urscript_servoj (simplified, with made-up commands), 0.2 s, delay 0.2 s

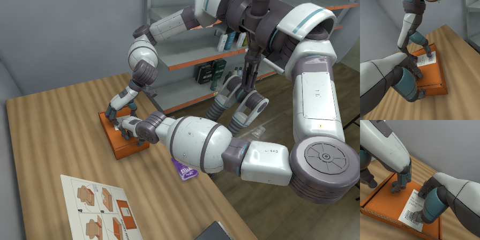R joints 61 43 -63 122 22 -87 71, 617 -105 875, 0 0 -100, 100 -8 0, 54, tips 21 20 153, 30 93 154, 6 96 154. L joints 100 44 -106 108 82 -29 -9, 620 21 871, 2 -7 -100, -31 95 -8, 37, tips 22 -29 153, 30 -86 155, 6 -86 154. Torso joints 503. Base. Camera 804 499 1562, -46 -51 -73, -83 54 14
right: servoj([1.0730, 0.7478, -1.0979, 2.1322, 0.3795, -1.5251, 1.2323])
right: rq_move(138)
right: set_thumb([0.021, 0.020, 0.153])
right: set_index([0.030, 0.093, 0.154])
right: set_middle([0.006, 0.096, 0.154])
left: servoj([1.7456, 0.7744, -1.8541, 1.8877, 1.4277, -0.5122, -0.1587])
left: rq_move(177)
left: set_thumb([0.022, -0.029, 0.153])
left: set_index([0.030, -0.086, 0.155])
left: set_middle([0.006, -0.086, 0.154])
set_torso([0.503])
set_base([0.000, 0.000, 0.0000])

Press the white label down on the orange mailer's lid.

right: servoj([1.0853, 0.7495, -1.0983, 2.1073, 0.4071, -1.4998, 1.1885])
right: rq_move(134)
right: set_index([0.030, 0.099, 0.155])
left: servoj([1.7448, 0.7678, -1.8583, 1.8786, 1.4363, -0.5215, -0.1639])
left: rq_move(172)
left: set_index([0.031, -0.087, 0.155])
left: set_middle([0.006, -0.089, 0.156])
set_base([0.000, 0.000, -0.0002])
